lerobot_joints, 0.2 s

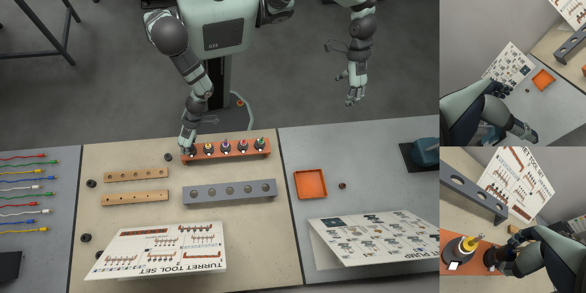R joints 134 -4 23 130 46 14 61, 429 -203 147, -1 -1 -100, 77 -64 0, 37, tips 13 14 104, 20 64 106, 5 64 105, -8 34 55. L joints 156 -14 -59 124 -56 -11 -15, 429 347 354, 0 0 -100, -100 0 0, 81, tips 13 10 103, 18 -89 104, 3 -89 105, -11 -90 102. Torso joints 760. Base. Camera 785 -162 1087, -33 7 -94, 23 97 0
{"right_j1.pos": 134.0, "right_j2.pos": -4.2, "right_j3.pos": 23.4, "right_j4.pos": 130.5, "right_j5.pos": 46.1, "right_j6.pos": 14.1, "right_j7.pos": 60.5, "right_grip.pos": 46, "right_thumb_x.pos": 12.5, "right_thumb_y.pos": 14.4, "right_thumb_z.pos": 104.4, "right_index_x.pos": 19.7, "right_index_y.pos": 64.2, "right_index_z.pos": 105.6, "right_middle_x.pos": 5.4, "right_middle_y.pos": 63.7, "right_middle_z.pos": 105.2, "right_ring_x.pos": -8.3, "right_ring_y.pos": 34.0, "right_ring_z.pos": 55.5, "left_j1.pos": 155.5, "left_j2.pos": -14.3, "left_j3.pos": -59.0, "left_j4.pos": 123.8, "left_j5.pos": -56.0, "left_j6.pos": -10.8, "left_j7.pos": -15.1, "left_grip.pos": 100, "left_thumb_x.pos": 12.6, "left_thumb_y.pos": 10.3, "left_thumb_z.pos": 103.3, "left_index_x.pos": 17.7, "left_index_y.pos": -89.0, "left_index_z.pos": 104.3, "left_middle_x.pos": 3.4, "left_middle_y.pos": -89.5, "left_middle_z.pos": 105.3, "left_ring_x.pos": -10.5, "left_ring_y.pos": -90.1, "left_ring_z.pos": 102.1, "t1.pos": 760.3, "forward.pos": 0.0, "left.pos": 0.0, "turn_left.pos": 0.0}

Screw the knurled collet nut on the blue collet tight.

{"right_j1.pos": 136.7, "right_j2.pos": 2.8, "right_j3.pos": 15.4, "right_j4.pos": 135.6, "right_j5.pos": 30.1, "right_j6.pos": 30.4, "right_j7.pos": 30.2, "right_grip.pos": 46, "right_thumb_x.pos": 12.7, "right_thumb_y.pos": 14.8, "right_thumb_z.pos": 104.4, "right_index_x.pos": 19.5, "right_index_y.pos": 64.1, "right_index_z.pos": 105.6, "right_middle_x.pos": 5.4, "right_middle_y.pos": 63.6, "right_middle_z.pos": 105.2, "right_ring_x.pos": -8.3, "right_ring_y.pos": 34.1, "right_ring_z.pos": 55.7, "left_j1.pos": 155.6, "left_j2.pos": -14.4, "left_j3.pos": -59.0, "left_j4.pos": 123.8, "left_j5.pos": -56.0, "left_j6.pos": -10.9, "left_j7.pos": -15.0, "left_grip.pos": 100, "left_thumb_x.pos": 12.6, "left_thumb_y.pos": 10.3, "left_thumb_z.pos": 103.3, "left_index_x.pos": 17.7, "left_index_y.pos": -89.0, "left_index_z.pos": 104.3, "left_middle_x.pos": 3.4, "left_middle_y.pos": -89.5, "left_middle_z.pos": 105.3, "left_ring_x.pos": -10.5, "left_ring_y.pos": -90.1, "left_ring_z.pos": 102.1, "t1.pos": 759.7, "forward.pos": 0.0, "left.pos": -0.1, "turn_left.pos": 0.0}
